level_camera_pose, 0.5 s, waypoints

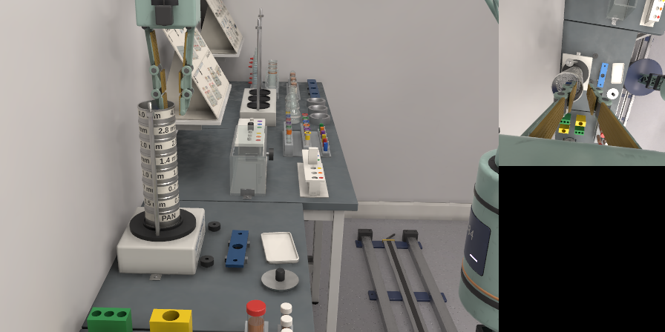R -160 338 1201, 0 100 0, 100 0 -4, 29. Camera 703, 0 37 93, 100 0 0
R460584550500600500600500496029

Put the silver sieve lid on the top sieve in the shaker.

R461579550500600500600500496029
